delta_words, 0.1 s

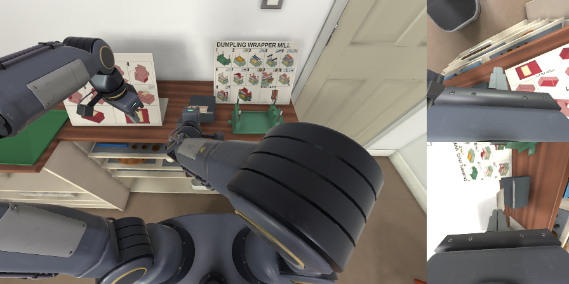R -63 435 433, 4 34 94, -2 94 -34, 0. L -254 405 375, 0 99 14, -86 -7 51, 0. Base. Head 0 55. Camera 1408, 0 82 57, 100 0 0

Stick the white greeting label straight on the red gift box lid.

R left 1 down 1 open 1 L left 1 tipaway 0 B501515502
